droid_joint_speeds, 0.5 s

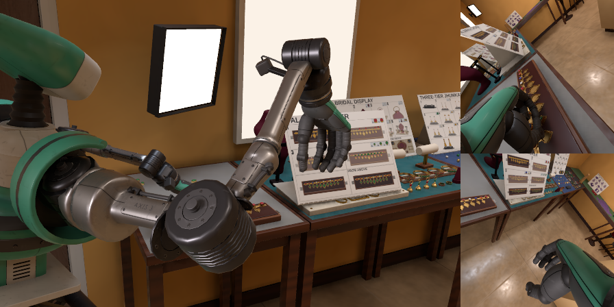R joints 126 85 -78 100 -88 102 -166, 419 -442 338, -19 0 -98, 98 0 -19, 36, tips 15 21 124, 21 72 125, 4 72 125, -12 73 122, -27 75 109. L joints 77 35 -85 116 34 -70 64, 485 -9 32, 7 -2 -100, -93 36 -7, 0, tips 17 -38 105, 20 -50 107, 6 -43 70, -10 -41 62, -21 -40 56. Torso joints 220. Base. Camera -219 -862 600, 67 67 -31, 71 -70 2

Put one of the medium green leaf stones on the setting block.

[0.00, 0.00, 0.00, 0.00, 0.00, 0.00, 0.00, 0.62, 0.000, 0.000, 0.000, 0.000, 0.000, 0.000, 0.000, 0.000, 0.000, 0.000, 0.000, 0.000, 0.000, 0.000, 0.000, -0.01, 0.25, 0.10, 0.05, 0.06, -0.02, 0.02, 0.84, 0.000, 0.024, 0.002, -0.003, -0.032, 0.002, 0.000, 0.000, 0.006, 0.000, 0.001, 0.004, -0.001, 0.001, 0.007, 0.000, 0.000, 0.000, 0.000]
